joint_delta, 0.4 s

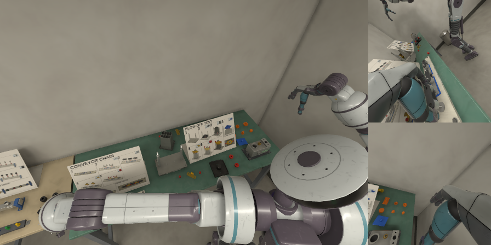R joints 109 57 -52 113 -107 101 -132, 667 -275 1340, 0 0 -100, 100 0 0, 119, tips 21 -14 152, 30 130 154, 6 130 155. L joints 47 112 -103 70 13 71 12, 113 898 912, 24 11 -96, -44 90 -1, 48, tips 22 -12 153, 21 -105 154, 8 -56 78. Torso joints 496. Base. Camera -167 371 2012, 68 3 -73, 6 -100 1

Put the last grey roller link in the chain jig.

L502491493495505496495485t501481499i502519499m500500500 B500500500
